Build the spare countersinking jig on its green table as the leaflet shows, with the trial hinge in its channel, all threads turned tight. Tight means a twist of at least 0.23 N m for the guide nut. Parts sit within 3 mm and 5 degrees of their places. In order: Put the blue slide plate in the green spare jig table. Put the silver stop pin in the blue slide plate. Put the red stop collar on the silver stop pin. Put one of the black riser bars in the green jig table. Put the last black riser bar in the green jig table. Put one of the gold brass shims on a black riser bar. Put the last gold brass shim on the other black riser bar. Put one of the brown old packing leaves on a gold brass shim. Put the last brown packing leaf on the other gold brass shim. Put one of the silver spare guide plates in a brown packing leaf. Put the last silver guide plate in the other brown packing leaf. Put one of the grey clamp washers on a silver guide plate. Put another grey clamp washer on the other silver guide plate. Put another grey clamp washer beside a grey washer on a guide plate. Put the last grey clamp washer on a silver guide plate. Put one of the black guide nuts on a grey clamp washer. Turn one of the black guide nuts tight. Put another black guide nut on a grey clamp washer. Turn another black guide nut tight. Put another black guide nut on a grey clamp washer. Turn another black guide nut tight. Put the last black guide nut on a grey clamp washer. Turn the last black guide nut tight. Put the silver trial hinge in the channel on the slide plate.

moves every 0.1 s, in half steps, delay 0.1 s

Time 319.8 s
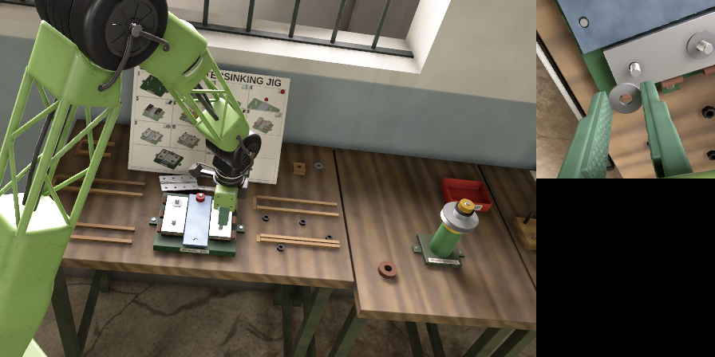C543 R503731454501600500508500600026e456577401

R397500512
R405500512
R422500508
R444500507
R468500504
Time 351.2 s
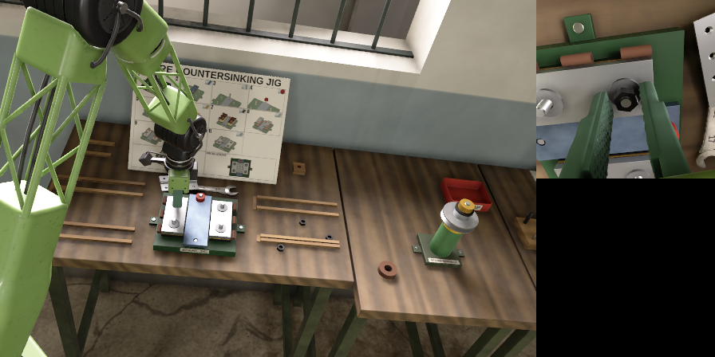C543 R476742474500600500482500598025e446581419

hold
hold
R500500500500500500475
hold
hold
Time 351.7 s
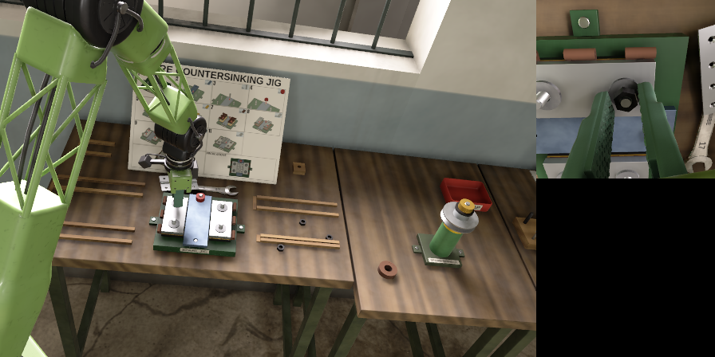C543 R476742474500600500476500597018e446581419

hold
hold
hold
R500500500500514500500
R500500500500546500500
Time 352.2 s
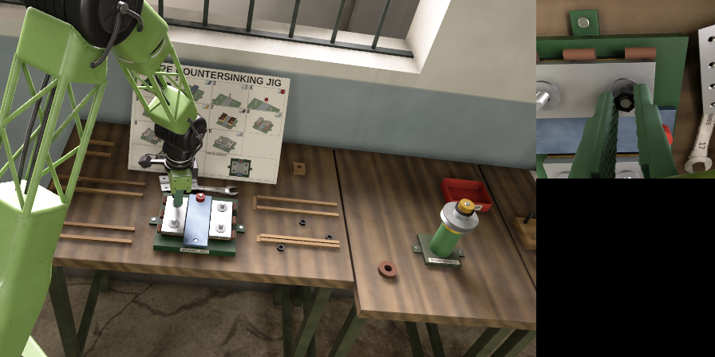C543 R476742474500600500477500597016e446581419

R500500500500572500500
R500500500500582500500
R500500500500584500500
R500500500500584500500
R500500500500584500500
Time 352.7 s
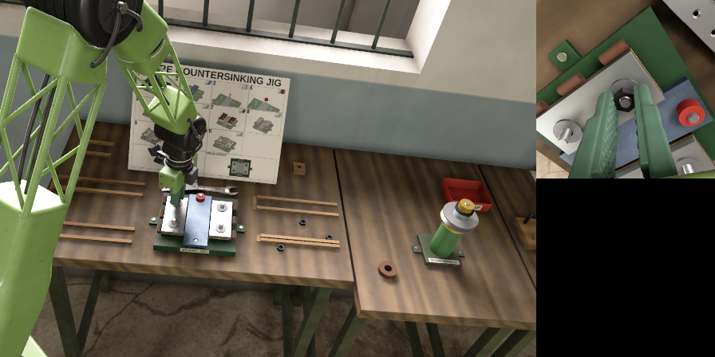C543 R476742474500600500544500590016e446581419

R500500500500584500500
R500500500500584500500
R500500500500584500500
R500500500500584500500
R500500500500584500500
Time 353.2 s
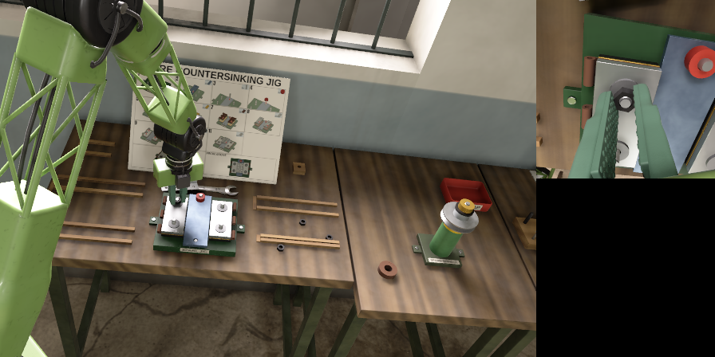C543 R476742474500600500594500533016e446581419

R500500500500584500500
R500500500500584500500
R500500500500584500500
R500500500500584500500
R500500500500584500500
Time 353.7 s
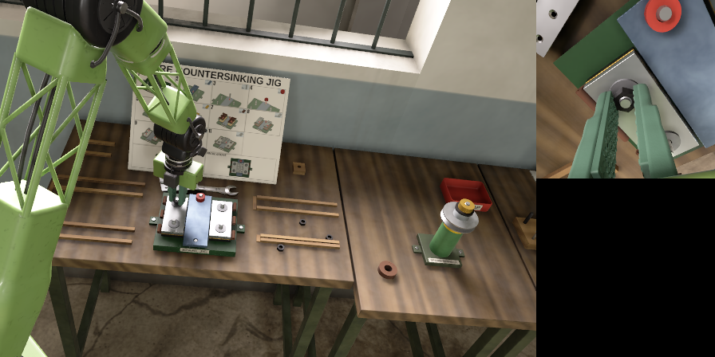C543 R476742474500600500590500457016e446581420

R500500500500584500500
R500500500500584500500
R500500500500584500500
R500500500500584500500
R500500500500584500500
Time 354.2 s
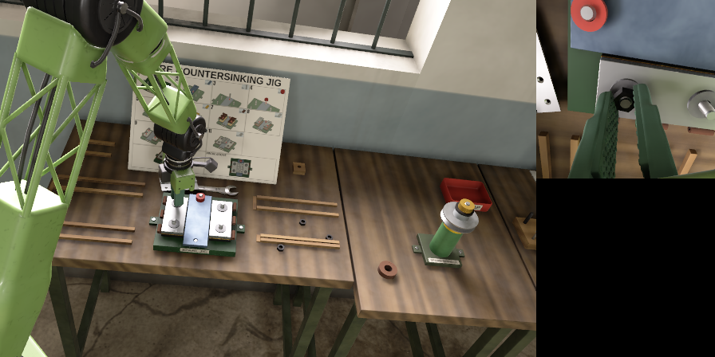C543 R475742474500600500534500406016e446581420

R500500500502584500500
R502500500502584500500
R502500500500584500500
R500500500500584500500
R500500500500584500500
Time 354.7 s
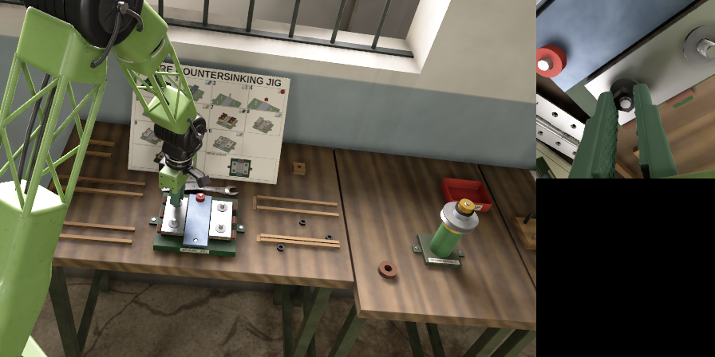C543 R475742474500600500458500409016e446581420

R500500500500584500500
R502500500500586500500
R500500500500586500500
R500500500500584500500
R500500500500584500500
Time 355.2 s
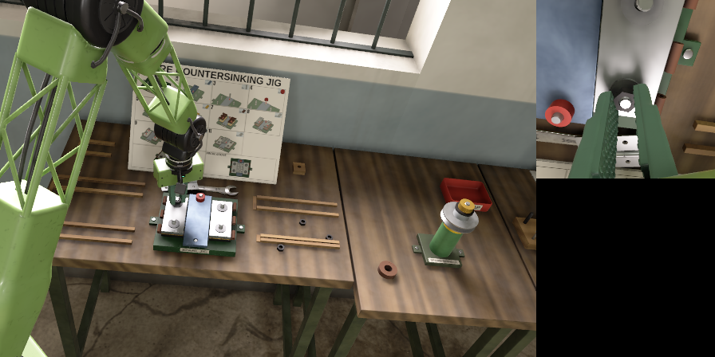C543 R476742474500600500406500466016e446581420

R500500500500584500500
R500500500500582500500
R500500500500558500500
R500500500500526500500
hold
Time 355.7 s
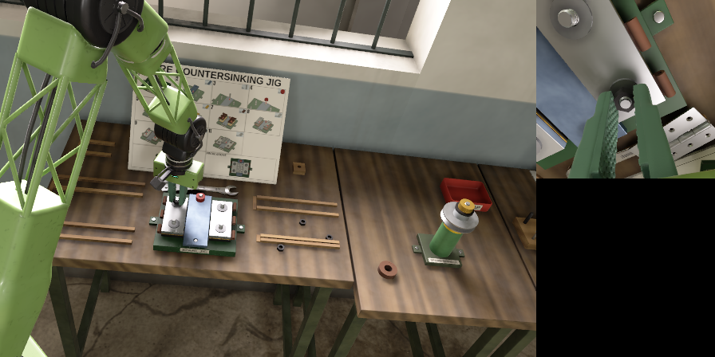C543 R476742474500600500404500529016e446581420

hold
R500500500500500500510
R500500500500500500509
hold
hold
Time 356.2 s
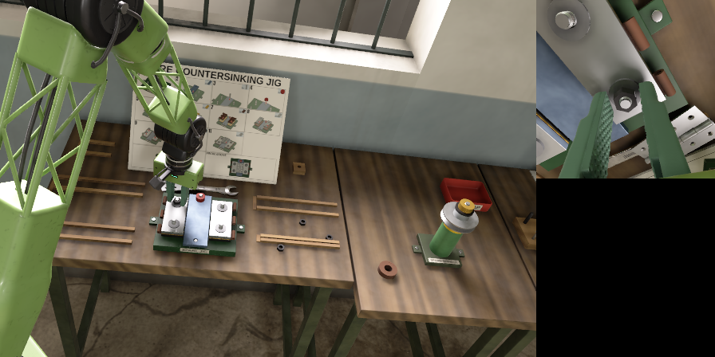C543 R476742474500600500405500530025e446581420

R500500500500490500500
R500500500500458500500
R500500500500430500500
R500500500500418500500
R500500500500416500500
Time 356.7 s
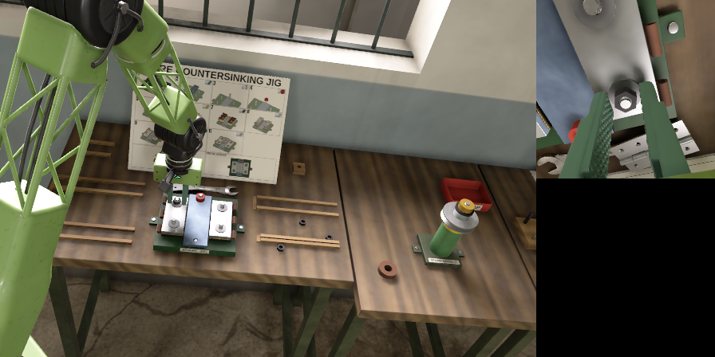C543 R476742474500600500400500495025e446581420

R500500500500416500500
R500500500500416500500
R500500500500416500500
R500500500500416500500
R500500500500416500500
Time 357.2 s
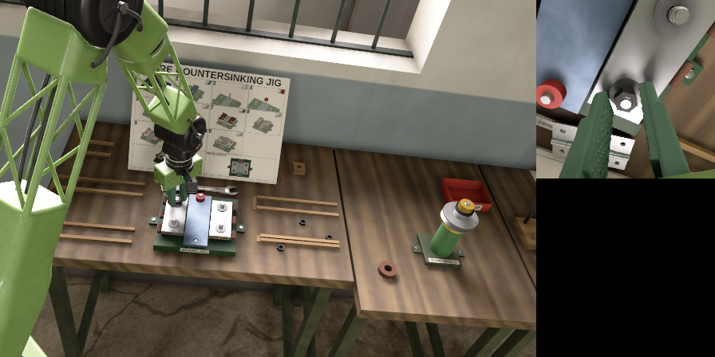C543 R476742474500600500433500426025e446581420

R500500500500416500500
R500500500500416500500
R500500500500416500500
R500500500500418500500
R500500500500418500500
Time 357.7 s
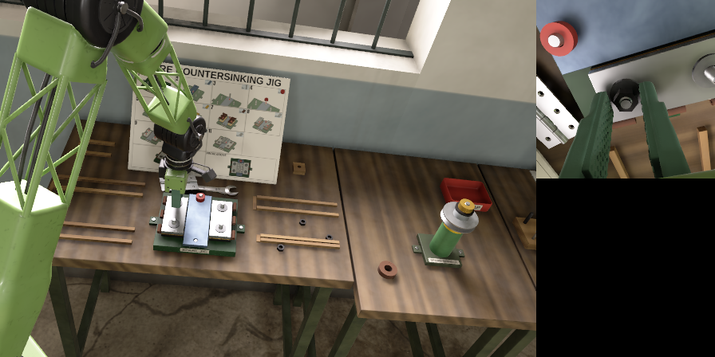C543 R476742474500600500504500400025e446581420

R500502500500416500500
R500500500500416500500
R500500500500416500500
R500500500500416500500
R500500500500416500500
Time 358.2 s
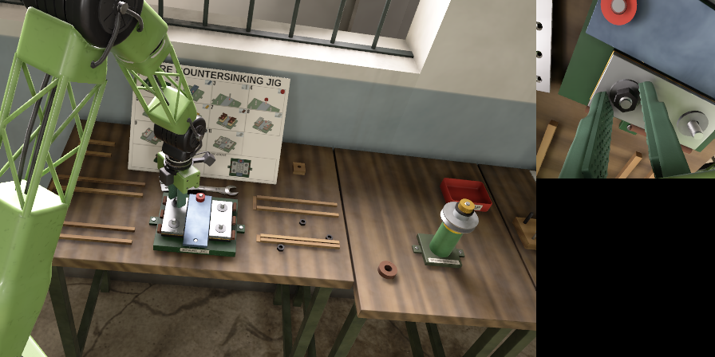C543 R476742474500600500573500432025e446581420

R500500500500416500500
R500500500500416500500
R500500500500416500500
R500500500500416500500
R500500500500416500500
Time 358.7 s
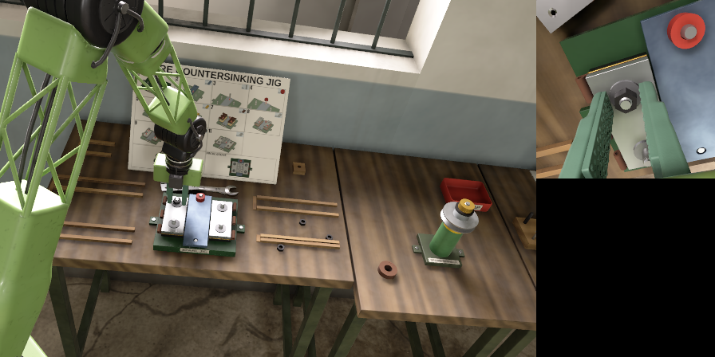C543 R476742474500600500600500503025e446581420

R500500500500416500500
R500500500500416498500
R500500500500416498500
R500500500500418500500
R502500500500418500500
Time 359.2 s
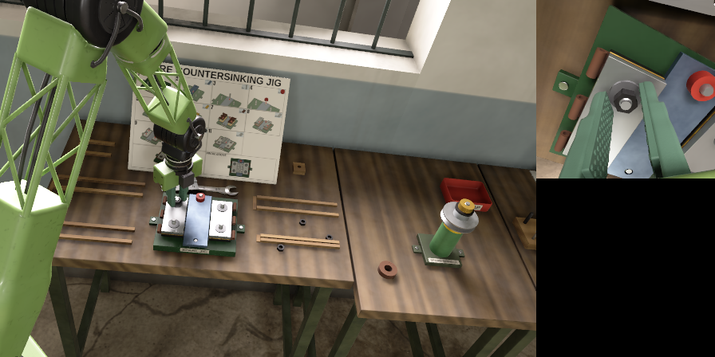C543 R475742474500600500569500572025e446581420

R500500500500416500500
R500500500500416500500
R500500500500416500500
R500500500500416500500
R500500500500438500500
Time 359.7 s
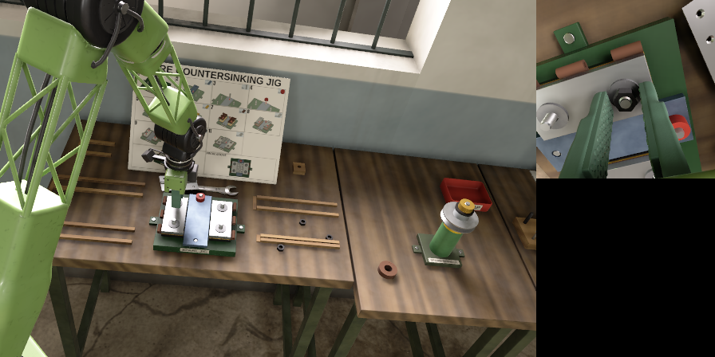C543 R476742474500600500499500600025e446581420

R500500500500472500500
hold
hold
R500500500500500500475
hold
hold
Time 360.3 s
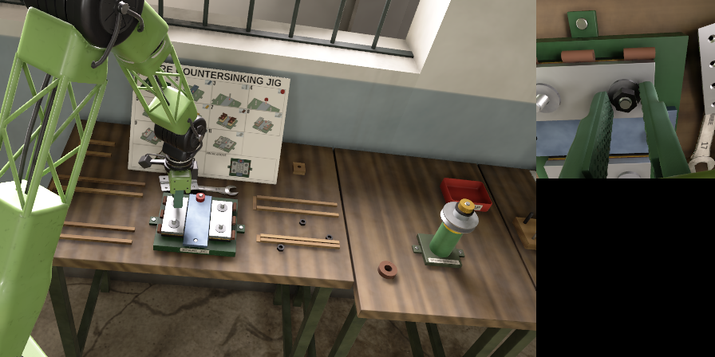C543 R476742474500600500478500598025e446581420

hold
hold
hold
hold
R500500500500522500500
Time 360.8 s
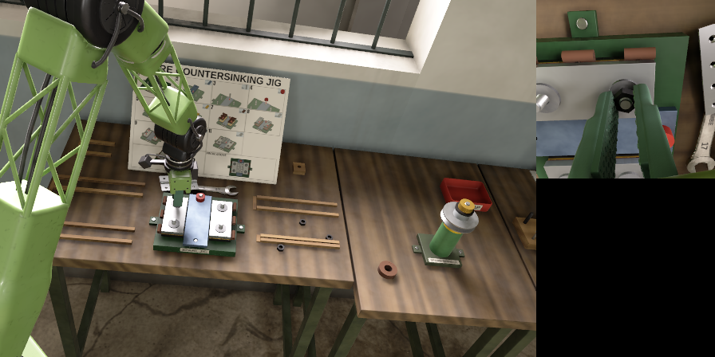C543 R476743474500600500478500598016e446581420

R500500500500556500500
R500500500500576500500
R500500500500582500500
R500500500500584500500
R500500500500584500500
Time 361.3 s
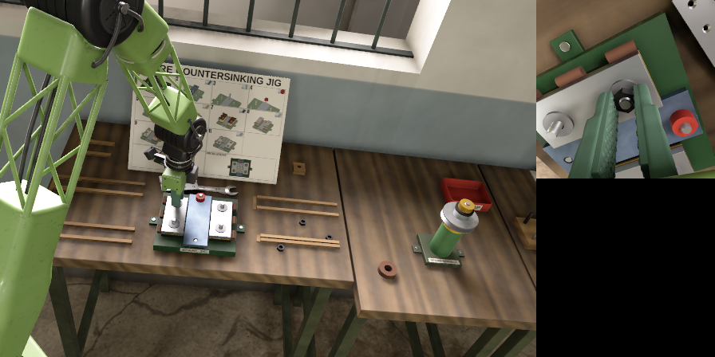C543 R476743474500600500527500596016e446581420

R500500500500584500500
R500500500500584500500
R500500500500584500500
R500500500500584500500
R500500500500584500500
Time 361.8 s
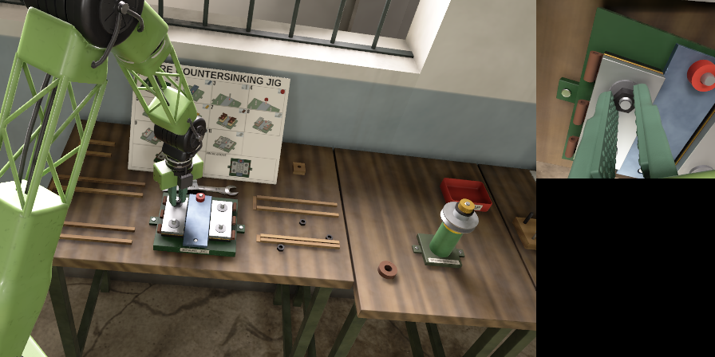C543 R476743474500600500587500549016e446581420

R500500500500584500500
R500500500500584500500
R500500500500582500500
R500500500500582500500
R500500500500584500500
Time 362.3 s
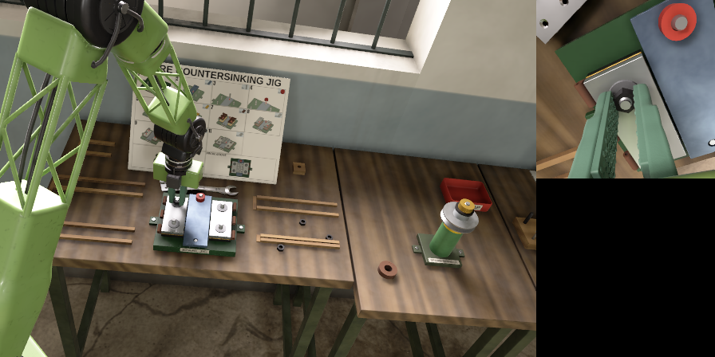C543 R476743474500600500597500474016e446581420

R500500500500584500500
R500500500500584500500
R500500500500584500500
R500500500500584500500
R500500500500584500500
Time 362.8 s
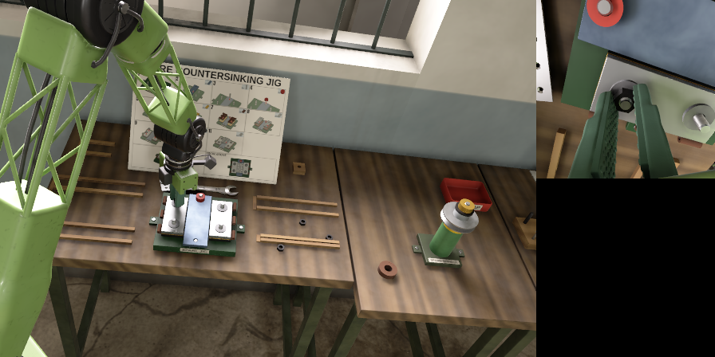C543 R475743474500600500544500410016e446581420

R500500500500584500500
R502500500500584500500
R502500500500584500500
R500500500500584500500
R500500500500584500500
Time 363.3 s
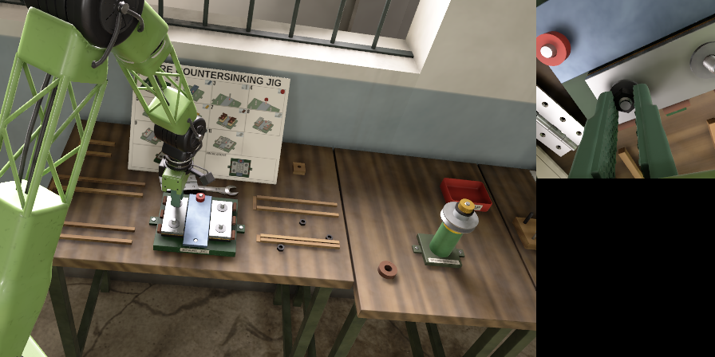C543 R475743474500600500475500403016e446581420

R500500500500582500500
R502500500500582500500
R502500500500584500500
R500500500500584500500
R500500500500584500500
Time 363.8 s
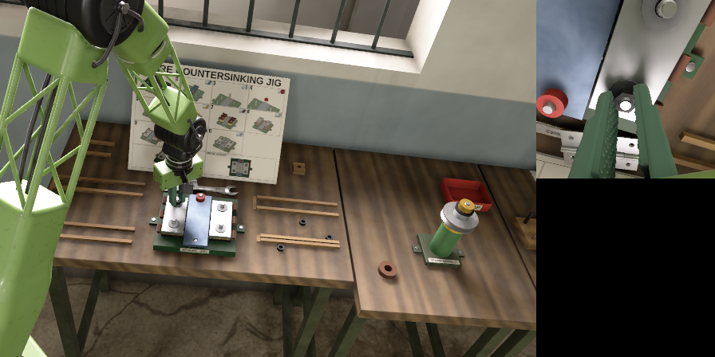C543 R475743474500600500415500448016e446581420

R500500500500584500500
R500500500500584500500
R500500500500578500500
R500500500500550500500
hold
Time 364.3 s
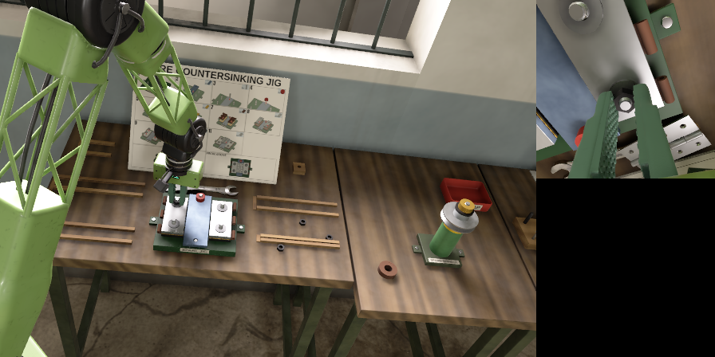C543 R476743474500600500402500522016e446581420

hold
hold
R500500500500500500510
R500500500500500500509
hold
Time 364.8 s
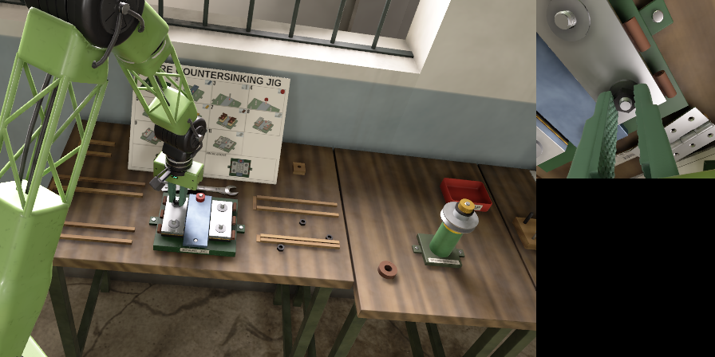C543 R476743474500600500404500530021e446581420

hold
R500500500500482500500
R500500500500448500500
R500500500500424500500
R500500500500416500500
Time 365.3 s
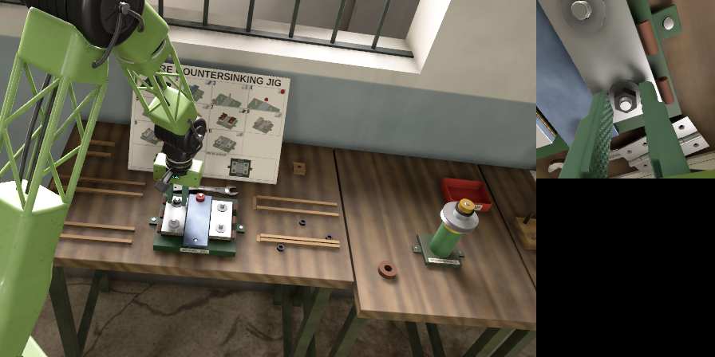C543 R476743474500600500400500505025e446581420

R500500500500416500500
R500500500500416500500
R500500500500416500500
R500500500500416500500
R500500500500416500500
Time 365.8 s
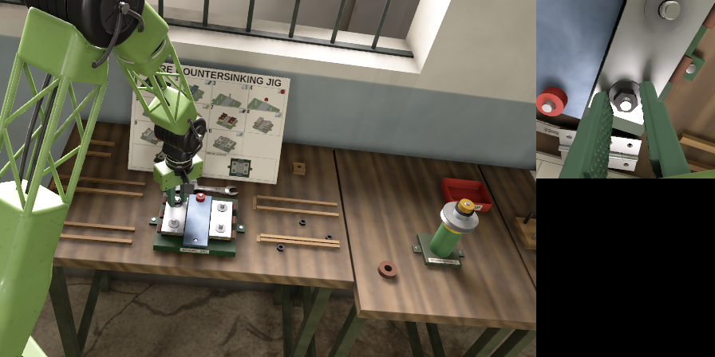C543 R476743474500600500426500433025e446581420

R500500500500416500500
R500500500500416500500
R500500500500418500500
R500500500500418500500
R500500500500416500500
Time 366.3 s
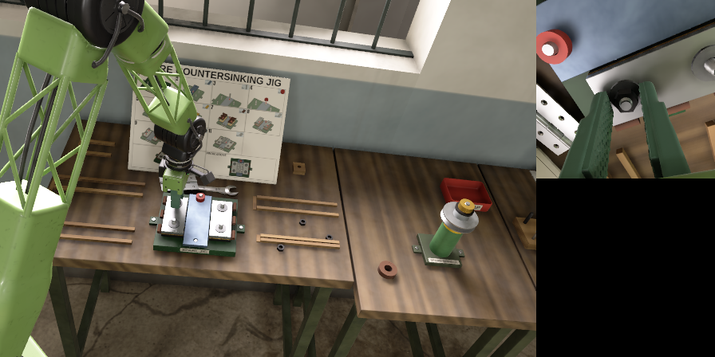C543 R476743474500600500493500400025e446581420

R500500500500416500500
R500500500500416500500
R500500500500416500500
R500500500500416500500
R500500500500416500500
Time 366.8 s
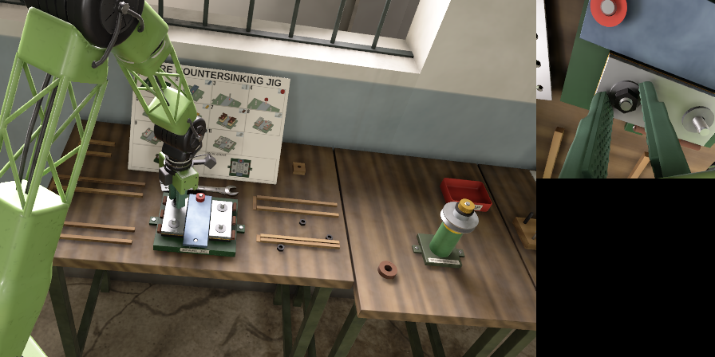C543 R476743474500600500566500425025e446581420

R500500500500416500500
R500500500500416500500
R500500500500416500500
R500500500500416500500
R500500500500416500500
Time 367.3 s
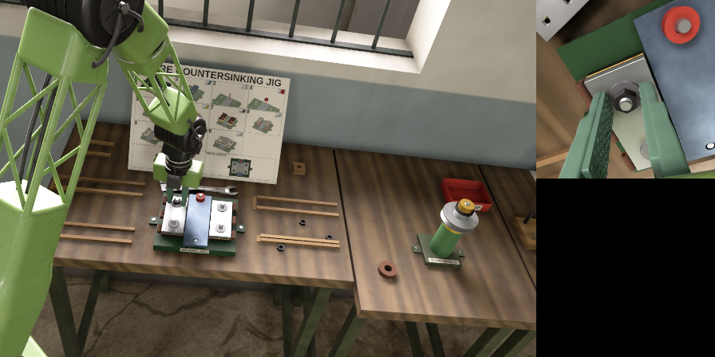C543 R476743474500600500600500493025e446581420

R500500500500416500500
R500500500500416500500
R500500500500416500500
R500500500500418500500
R500500500500418500500
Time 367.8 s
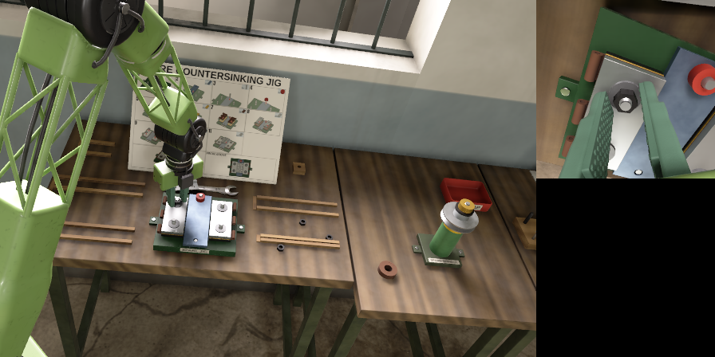C543 R476743474500600500576500565025e446581420

R500500500500416498500
R500500500500416498500
R500500500500416500500
R502500500500416500500
R500500500500420500500
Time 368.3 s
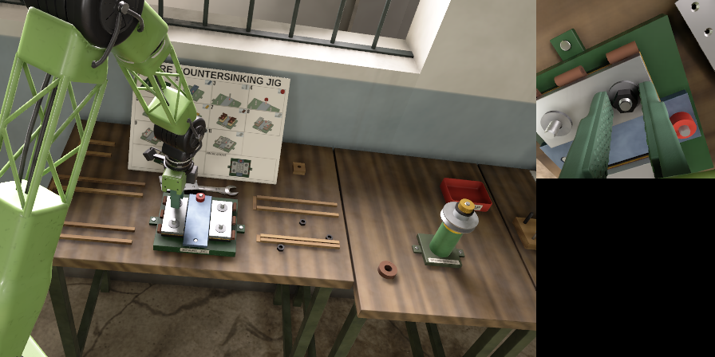C543 R476743474500600500509500600025e446581420

R500500500500448500500
R500500500500480500500
hold
hold
R500500500500500500475
hold
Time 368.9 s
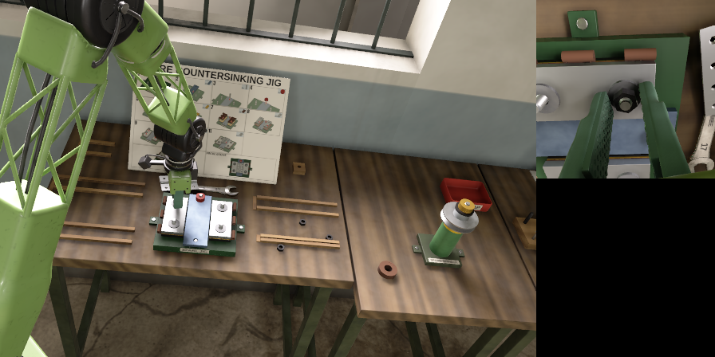C543 R476743474500600500478500597025e446581420

hold
hold
hold
hold
R500500500500516500500
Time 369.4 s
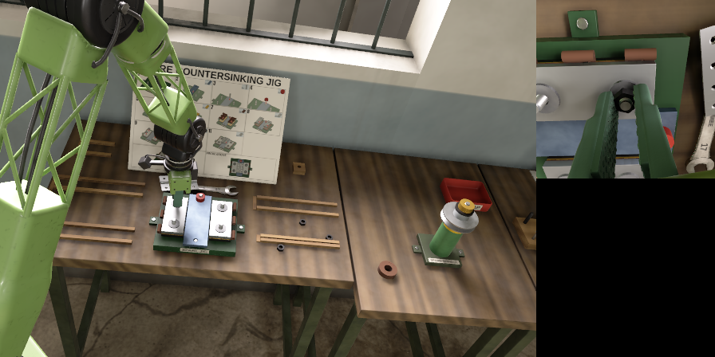C543 R476743474500600500477500597016e446581420

R500500500500548500500
R500500500500574500500
R500500500500582500500
R500500500500584500500
R500500500500584500500
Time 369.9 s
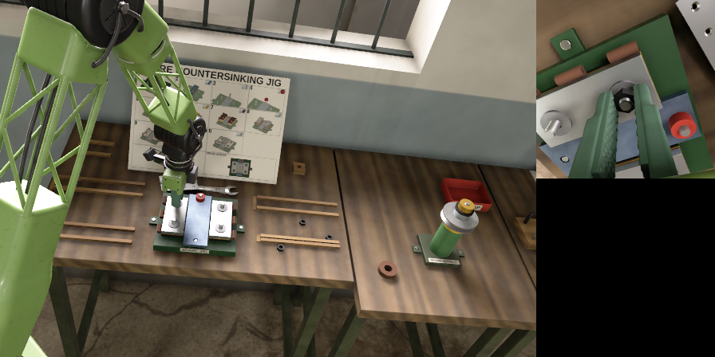C543 R476743474500600500523500597016e446581420

R500500500500584500500
R500500500500584500500
R500500500500584500500
R500500500500584500500
R500500500500584500500
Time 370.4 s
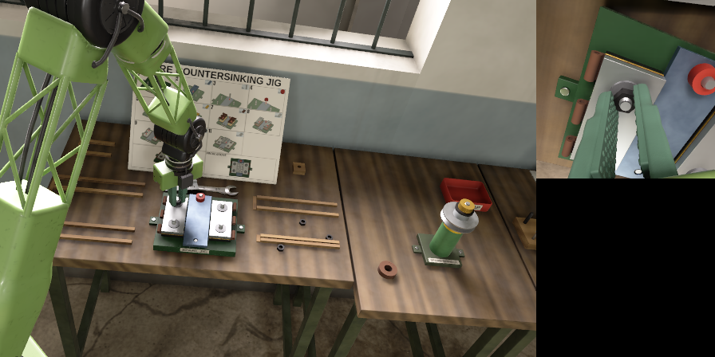C543 R476743474500600500585500553016e446581420

R500500500500584500500
R500500500500582500500
R500500500500582500500
R500500500502584500500
R500500500502584500500
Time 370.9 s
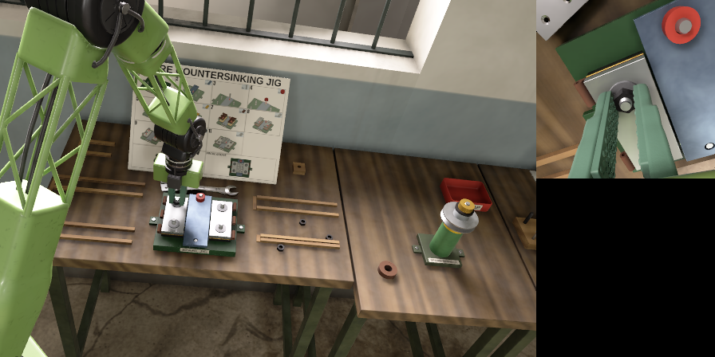C543 R476743474500600500598500478016e446582420

R500500500500584500500
R500500500500584500500
R500500500500584500500
R500500500500584500500
R500500500500584500500
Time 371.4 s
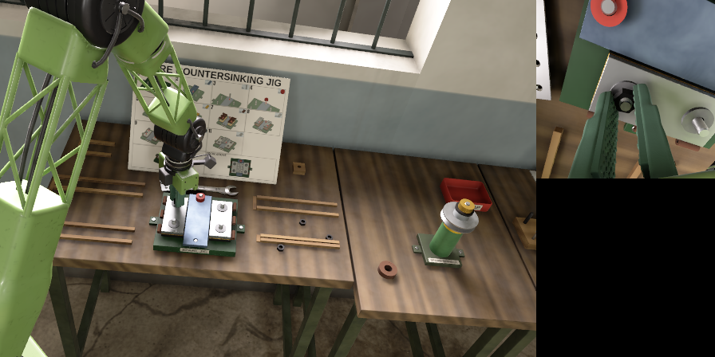C543 R476743474500600500554500416016e446582420

R500500500500584500500
R500500500500584500500
R500500500500584500500
R500500500500584500500
R500500500500582500500
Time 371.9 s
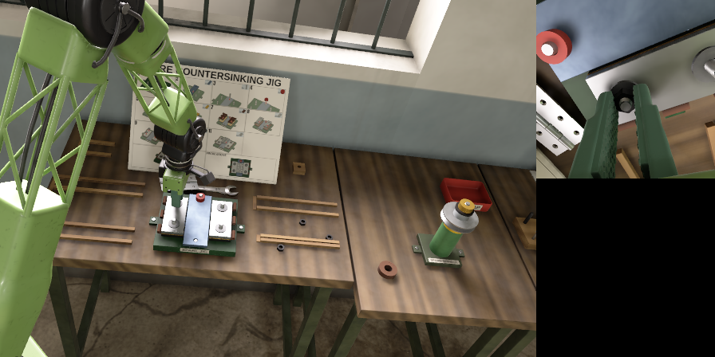C543 R476743474500600500479500402016e446582420

R500500500500582500500
R500500500500584500500
R500500500500584500500
R500500500500584500500
R500500500500584500500
